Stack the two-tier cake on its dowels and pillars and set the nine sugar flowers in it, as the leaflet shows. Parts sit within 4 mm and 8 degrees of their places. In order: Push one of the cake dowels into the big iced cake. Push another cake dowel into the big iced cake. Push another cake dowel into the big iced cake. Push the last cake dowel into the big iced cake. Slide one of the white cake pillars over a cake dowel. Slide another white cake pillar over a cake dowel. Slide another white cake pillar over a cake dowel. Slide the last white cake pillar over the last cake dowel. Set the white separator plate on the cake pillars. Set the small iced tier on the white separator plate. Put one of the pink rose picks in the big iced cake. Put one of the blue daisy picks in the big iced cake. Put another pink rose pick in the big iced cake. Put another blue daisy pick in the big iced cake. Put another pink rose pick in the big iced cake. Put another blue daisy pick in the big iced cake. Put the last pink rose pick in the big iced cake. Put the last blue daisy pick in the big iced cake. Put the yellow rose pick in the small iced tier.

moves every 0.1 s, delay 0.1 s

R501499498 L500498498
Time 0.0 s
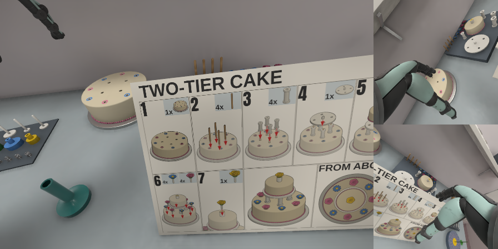C544 R536505273500600500536500593080t513490603i518589604m503590605e593488226 L439512312500600500464500407081t513510603i518411604m503410605e382519267 E522527

R500496498 L500496497
R500491497501500500500e499489492 L500490496501500500500e499491496
R500484496e498479486 L500484496e497481492
R500478494e497474485 L500478495e496473488
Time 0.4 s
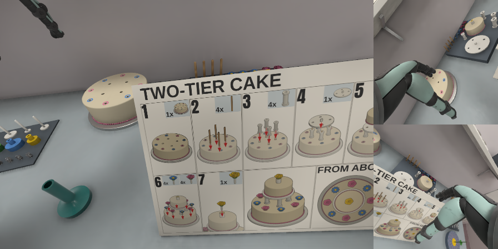C543 R536505274500600501536499593080t513490603i518589604m503590605e592486224 L439512314500600501464500407081t513510603i518411604m503410605e383518267 E522527

R500476495e496473487 L499475495e497469486
R500472498e495472487 L500472497e499464484
R501475500501500500500e496474490 L501475499e498466485
R501478500e497476492 L501477500e498467485
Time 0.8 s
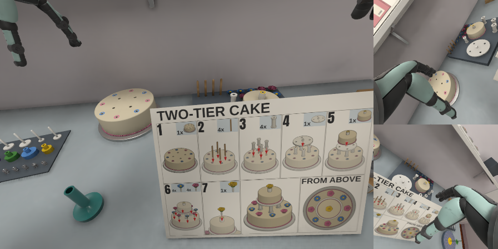C540 R539507280500600501537499593080t513490603i518589604m503590605e593489225 L442513320500600501463500407081t513510603i518411604m503410605e385519270 E522527

R501479499e497476492 L501479499e498468485
R501479499e497477493 L501479498e498468485
R501479499500500500500e497477493 L500478498e499468485
R501479499e497478494 L501478499e500467485
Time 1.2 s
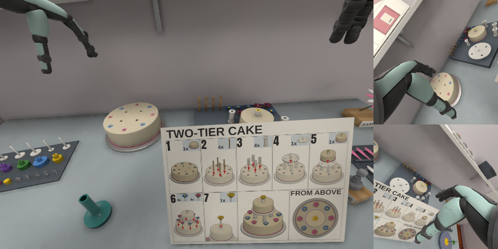C537 R542510287501600501537499593080t513490603i518589604m503590605e594490227 L445517327500600500463500407081t513510603i518411604m503410605e387517270 E522527

R501479499e497478494 L501479499e501467486
R502480500e497478494 L501479499e501468486
R501480499e497479495 L501480499e502469487
R501481499e497480496 L501481499e502470488
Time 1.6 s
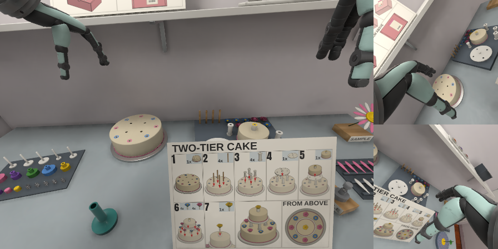C535 R544513293501600501537499593080t513490603i518589604m503590605e595492230 L448520333500600500463500407081t513510603i518411604m503410605e390514270 E522527

R501481499e497480495 L501481499e503470489
R501480500e497480495 L501480500e504469489
R501481500e497480496 L501480500e505469490
R502483500499500500500e498480496 L501482500e504471491
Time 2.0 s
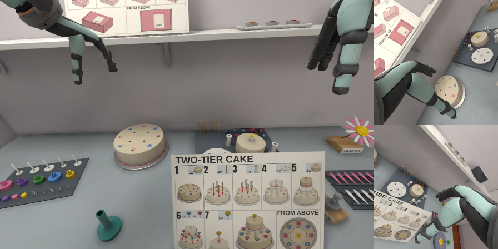C533 R546515298501600501538499593080t513490603i518589604m503590605e595493232 L450522339500600500462500407081t513510603i518411604m503410605e393510270 E522527

R502487500e499481497 L501486499500500500500e502473493
R501492500e500488498 L501492500e502481495
R501497499e501496499 Le502491497
R501500500500500501500e501501500 L501499499
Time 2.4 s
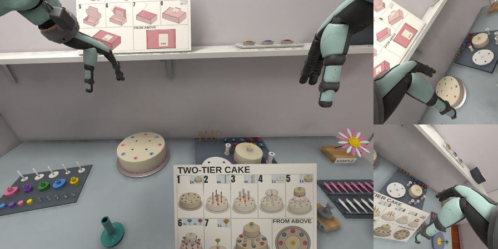C531 R548519302501600500538500593080t513490603i518589604m503590605e596493234 L452526343500600500462500407081t513510603i518411604m503410605e396507270 E522527

hold
R501497498
hold
B500500501
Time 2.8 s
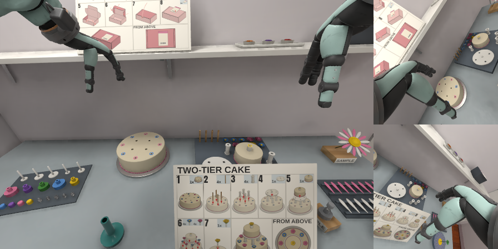C531 R548519302500600500538500593080t513490603i518589604m503590605e596493234 L452526343500600500462500407081t513510603i518411604m503410605e396507269 E522527

B501501506
B501502514
B502503522
B503505530
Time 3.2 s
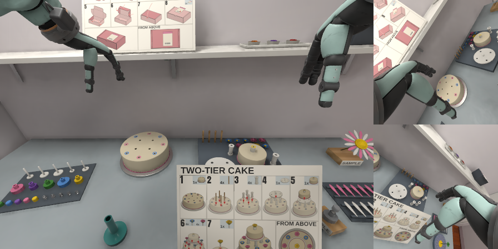C531 R548519302500600500538500593080t513490603i518589604m503590605e596493233 L452526343500600500462500407081t513510603i518411604m503410605e396507271 E522527

B503506538
B503507544
L499498498 B504508551
B505509558
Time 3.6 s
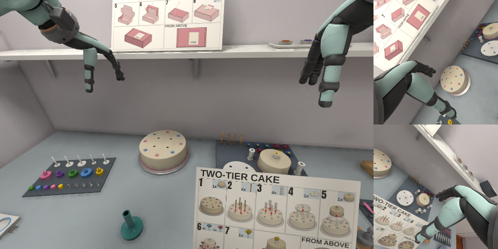C531 R548519302500600500538500593080t513490603i518589604m503590605e596493234 L452526343500600500462500407081t513510603i518411604m503410605e396507270 E522527

B506510563
B506511568
B506511572
B506512575
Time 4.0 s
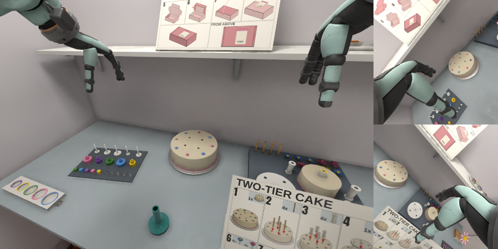C531 R548519302500600500538500593080t513490603i518589604m503590605e597493230 L452526343500600500462500407081t513510603i518411604m503410605e398507272 E522527

B506513578
B506513580
B507512581
B507512581
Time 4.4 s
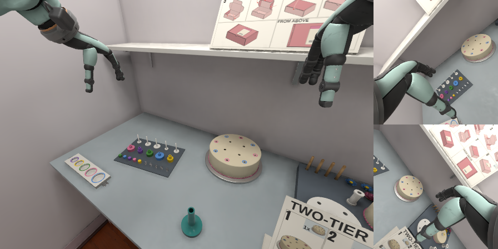C531 R548519302500600500538500593080t513490603i518589604m503590605e597493230 L452526343500600500462500407081t513510603i518411604m503410605e398507272 E522527

B506513580
B506513578
B506512576
B506511573
